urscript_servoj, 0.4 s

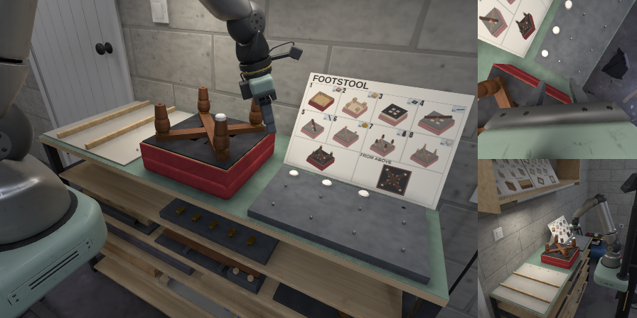R joints 17 19 -14 113 -5 34 30, 471 -272 204, 16 -24 -96, -83 -55 0, 48. Torso joints 511. Base. Camera -91 -503 457, 75 42 -51, 50 -87 2
servoj([0.2982, 0.3354, -0.2458, 1.9672, -0.0833, 0.5935, 0.5253])
rq_move(144)
set_torso([0.511])
set_base([0.000, 0.000, 0.0000])

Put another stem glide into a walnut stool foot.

servoj([0.5115, 0.5627, -0.1551, 1.7027, 0.0413, 0.6833, 0.2528])
